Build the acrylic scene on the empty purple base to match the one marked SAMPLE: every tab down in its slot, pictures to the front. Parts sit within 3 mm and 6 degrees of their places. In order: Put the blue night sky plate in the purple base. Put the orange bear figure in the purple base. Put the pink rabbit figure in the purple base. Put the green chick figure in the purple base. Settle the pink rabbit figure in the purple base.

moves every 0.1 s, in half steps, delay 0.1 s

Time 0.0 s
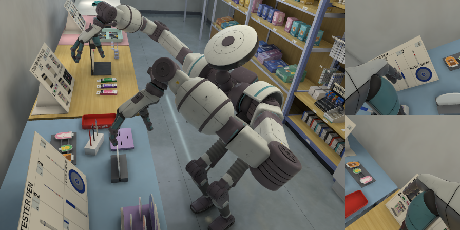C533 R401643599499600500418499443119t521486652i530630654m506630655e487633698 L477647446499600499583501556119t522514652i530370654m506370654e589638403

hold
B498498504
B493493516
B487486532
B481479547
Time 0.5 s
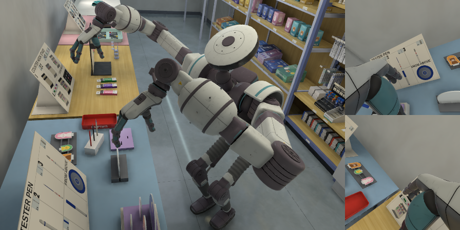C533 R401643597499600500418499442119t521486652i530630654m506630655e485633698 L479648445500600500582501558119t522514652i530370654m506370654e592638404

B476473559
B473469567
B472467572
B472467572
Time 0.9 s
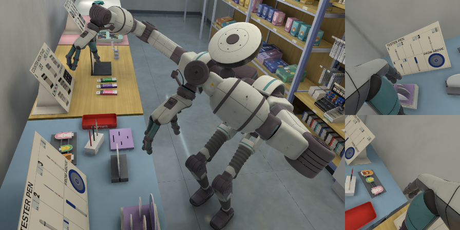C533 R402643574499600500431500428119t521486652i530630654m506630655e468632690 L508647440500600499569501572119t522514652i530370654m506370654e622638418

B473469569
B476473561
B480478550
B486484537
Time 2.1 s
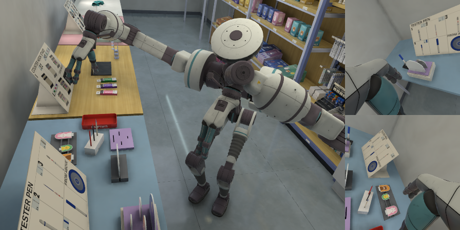C533 R409643545500600500451499413119t521486652i530630654m506630655e443632672 L545647440500600499549501587119t522514652i530370654m506370654e665638451

hold
R506500494500494500500t500503501i500497501m500497500
R511500485498488502500t500506501i500494501m500493500
R519502475498478502500t500509501i500491501m500491500
R524506467496470504500t500510500i500490500m500490500
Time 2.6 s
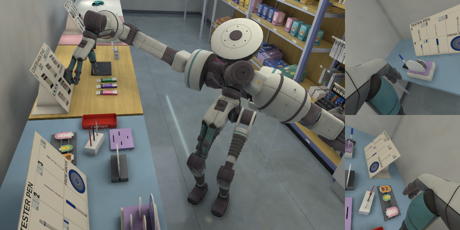C533 R410643544499600499454499411117t521489653i530626655m506627654e443632671 L545647440500600499549501587119t522514652i530370654m506370654e665638451

R528510460496466504500t500510500i500490500m500490500
R530512458496464502500t500510500i500490500m500489500
R530512458496462502500t500511500i500490500m500489500
R530514458496462504500t500511500i500490500m500489500
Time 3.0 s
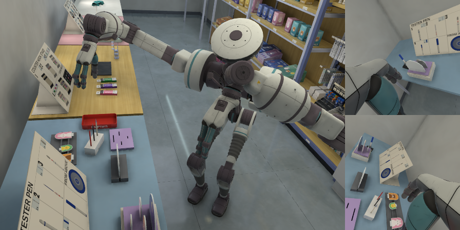C533 R415645537497600497474497404093t522501653i530614655m506615654e443628668 L545647440500600499549501587119t522514652i530370654m506370654e665638451

R530516458496462504500t500511500i500490500m500489500
R530516458496462502500t500511500i500490500m500489500
R528514458494464502500t500510500i500489500m500489500
R528516460494464502500t500509500i500489500m500489500
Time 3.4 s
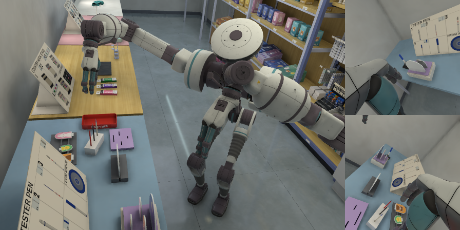C533 R421648528494600494501494400066t522515653i530601655m506601655e442623663 L545647440500600499549501587119t522514652i530370654m506370654e665638451

R530516460496462502500t500509500i500489500m500490500
R530518460496462502500t500509500i500494500m500490500
R528518458496464504500t500509500i500494500m500495500
R528518458496464504500t500499500i500498500m500499500
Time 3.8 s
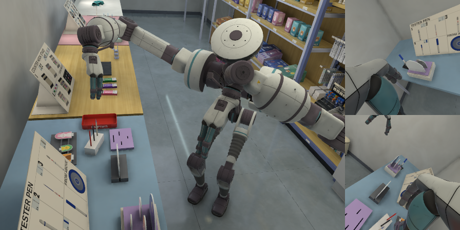C533 R428652518494599490532492406038t521528653i530586655m506586655e441619655 L545647440500600499549501587119t522514652i530370654m506370654e665638451

R528518460496462502500t501507498i500490498m500496499
R528518460496462502500t500501500i500497500m500498500
R528518460496464504500t500503500m500498500
R528518460496464504500t500506499i500497499m500498499
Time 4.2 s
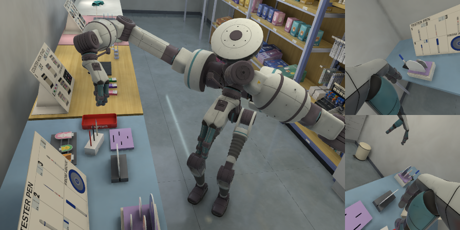C533 R434655509494599486557491418026t522534652i530579654m506581654e439616645 L545647440500600499549501587119t522514652i530370654m506370654e665638451

R528520460496462502500t501520495i500488496m500493498
R528520460496462502500t499500500i500502500m500500501
R528520460496464504500t499494502m500503501
R526520461496464504500m500504501
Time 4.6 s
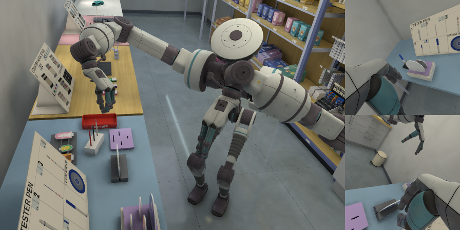C533 R440659500496598482577492437010t522545650i530573652m506577653e437614633 L545647440500600499549501587119t522514652i530370654m506370654e665638451

R528520460498464504500
R528522460498464504500
R528522460496462504500
R526522461496462504500
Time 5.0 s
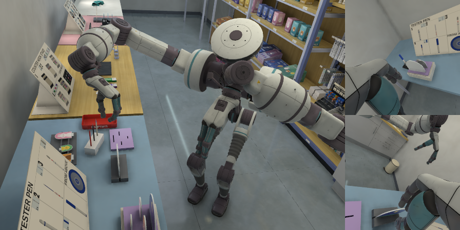C533 R446664492497598479591494460026t521535653i530581654m506581654e437613620 L545647440500600499549501587119t522514652i530370654m506370654e665638451

R526522461496464504500e496520430
R526524461498464504500e498524430
R524526463498464504500e500524430
R526524463496464504500e500528430
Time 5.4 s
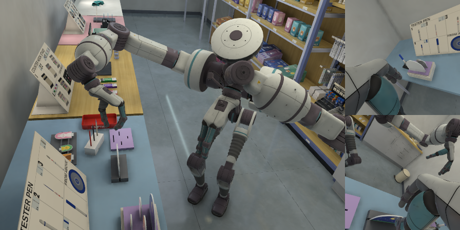C533 R452668483501597476599496486026t521535653i530581654m506581654e436617605 L545647440500600499549501587119t522514652i530370654m506370654e665638451

R526526463496464504500e505524434
R524530467498466504500e507524438
R521530471498474504500e503530448
R515530477498484502500e502524464
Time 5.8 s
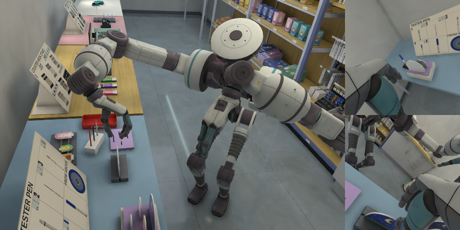C533 R457674475505597475599499513026t521535653i530581654m506581654e437622591 L545647440500600499549501587119t522514652i530370654m506370654e665638451

R509522485500492500500e503514478
R506512492
R502504496
hold
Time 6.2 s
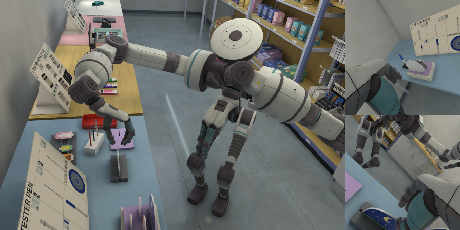C533 R460679472506597475598499521026t521535653i530581654m506581654e437626585 L545647440500600499549501587119t522514652i530370654m506370654e665638451

hold
hold
R498504500
R494508502
R488514503
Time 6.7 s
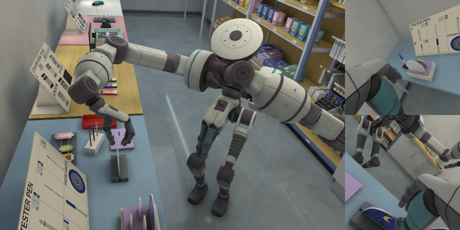C533 R459679472506597475598500521026t521535653i530581654m506581654e437626585 L545647440500600499549501587119t522514652i530370654m506370654e665638451

R486520503500500502500
R488524501
R492526500
R496526500
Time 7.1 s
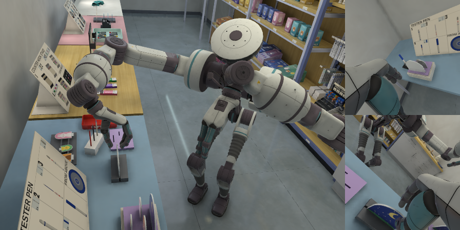C533 R457683472505597475598500521026t521535653i530581654m506581654e437627585 L545647440500600499549501587119t522514652i530370654m506370654e665638451

R498526500
R500518500
R500512500
R500506500
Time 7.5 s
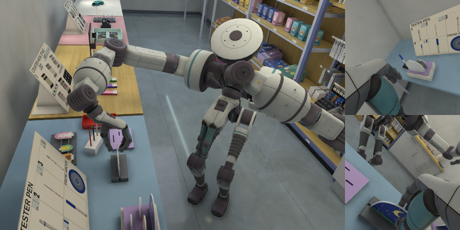C533 R456688472505597475598500521026t521535653i530581654m506581654e436629585 L545647440500600499549501587119t522514652i530370654m506370654e665638451

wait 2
Rt500502500i500499500m500498500
Rt500506500i500496500m500495500
hold
Rt500505500i500496500m500495500
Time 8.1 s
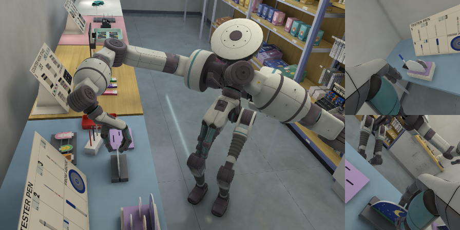C533 R456689472505597475598500521022t521537653i530580654m506579654e436630585 L545647440500600499549501587119t522514652i530370654m506370654e665638451

Rt500504500i500496500m500495500
Rt500504500i500496500m500495500
Rt500504500i500495500m500495500
Rt500504500i500495500m500495500
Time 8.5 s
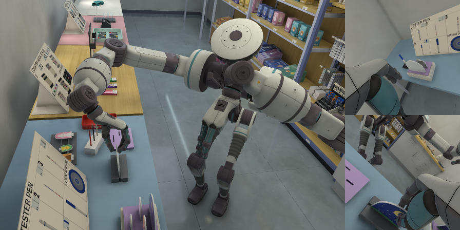C533 R456689472505597475598500521010t521543653i530575655m506573655e436630585 L545647440500600499549501587119t522514652i530370654m506370654e665638451

Rt500505500i500495500m500495500
Rt500505500i500495500m500499500
Rt500500499
Rt500503499i500498499m500498499
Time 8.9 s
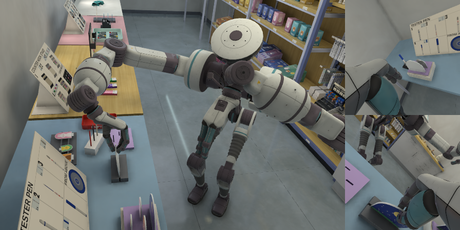C533 R456689472505597475598500521002t521547654i530569655m506569655e436630585 L545647440500600499549501587119t522514652i530370654m506370654e665638451

Rt501507497i500496498m500496498
Rt501511497i500495498m500496498
Rt501510497i500495498
R500498500
R500492500
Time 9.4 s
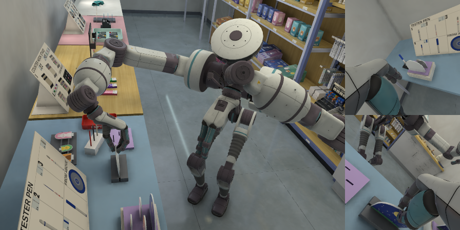C533 R456689472505597475598500521000t522548653i530569655m506568655e436630585 L545647440500600499549501587119t522514652i530370654m506370654e665638451

R500482500t501508497
R500468502498506500500
R498458506498512500500
R499462512500522500500
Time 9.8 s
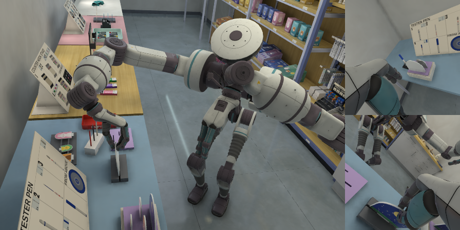C533 R456684472504597474598501518000t522548653i530569654m506568654e436628586 L545647440500600499549501587119t522514652i530370654m506370654e665638451

R499472516500532500500
R497482518500538500500
R495488520500540500500
R495492522498540498500
